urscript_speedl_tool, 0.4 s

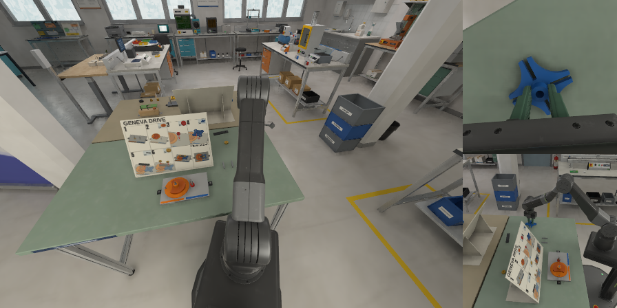R 154 652 772, 0 100 0, -15 0 -99, 25. Base. Camera 675, 0 70 71, 100 0 0

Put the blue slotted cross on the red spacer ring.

speedl(in_tool([-0.002, 0.002, -0.090, 0.01, -0.01, -0.03]), a=5)
rq_move(254)
set_base([0.000, 0.000, 0.000])
